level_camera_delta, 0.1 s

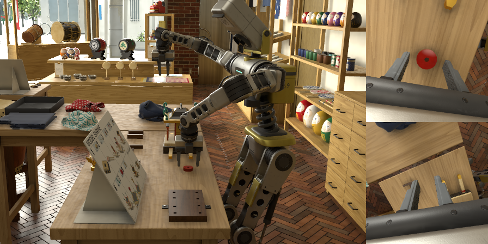R -94 313 2274, 4 97 26, 99 0 -14, 30. L 32 609 1717, 0 96 26, 100 0 3, 66. Base. Camera 640, 0 24 97, 100 -2 0

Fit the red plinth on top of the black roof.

R500500500 L500512503500500500500 B500500500
